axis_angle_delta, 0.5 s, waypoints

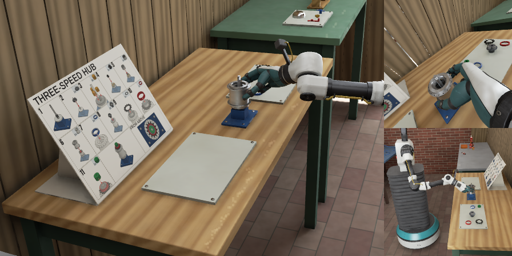R 565 -500 94, 80 23 -56, 27 -96 -1, 72, tips 15 3 125, 24 90 126, 6 90 125, -10 42 63, -22 40 56. Base. Camera 428 1012 735, 18 -88 -45, -98 -17 -6

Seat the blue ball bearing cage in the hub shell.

position: -4.9 -1.4 0.5; gripper: 7.2; thumb: 0.0 0.0 0.0; index: 0.0 0.0 0.0; middle: 0.0 0.1 0.0; ring: 0.0 -0.1 0.2; little: 0.0 0.0 0.3
base: 0.0 0.0 0.0
